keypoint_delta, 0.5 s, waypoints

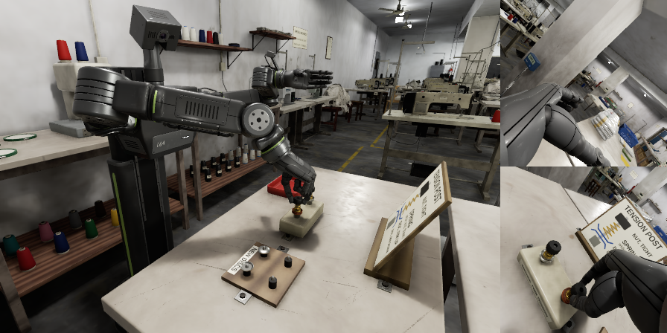R 109 271 526, 0 100 0, 99 0 -15, 7, tips 14 26 104, 13 53 105, 6 38 53, -8 34 48, -18 34 43. L 207 10 850, 45 0 -89, -89 2 -45, 81, tips 13 10 103, 18 -89 104, 3 -90 105, -11 -90 102, -24 -88 86. Base. Camera 348, 0 34 94, 100 0 0

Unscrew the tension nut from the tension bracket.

R500500500495499502505500501t500495500i500503501m500500501r500499501l500499500 L500500501500500500500499500 B500499500
